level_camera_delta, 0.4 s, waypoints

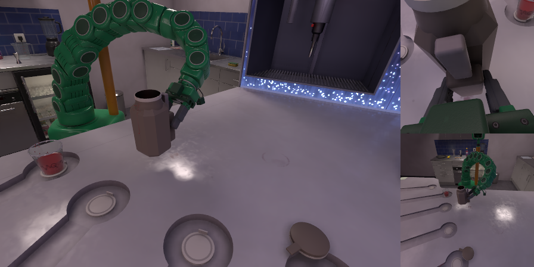R -90 292 585, -42 68 -59, -82 0 58, 52. Camera 1370, 2 49 87, 100 -4 0

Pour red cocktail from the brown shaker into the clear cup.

R600506498495473503490
